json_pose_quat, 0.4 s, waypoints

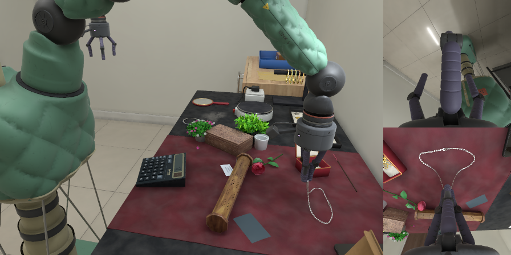R 9 -804 77, 0 -1 -100, -87 -50 1, 2. L 544 -1 234, 0 0 -100, 0 -100 0, 102. Camera -617 -648 477, 89 19 -42, 21 -98 0
{"right": {"position": [0.009, -0.804, 0.077], "rotation": [0.003, 0.866, -0.501, 0.000], "gripper": 0.002}, "left": {"position": [0.544, -0.001, 0.234], "rotation": [0.001, -1.000, 0.000, 0.001], "gripper": 0.102}}

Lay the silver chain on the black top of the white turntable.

{"right": {"position": [0.008, -0.804, 0.100], "rotation": [0.001, 0.866, -0.501, -0.001], "gripper": 0.000}, "left": {"position": [0.544, -0.002, 0.234], "rotation": [0.001, -1.000, 0.000, 0.000]}}
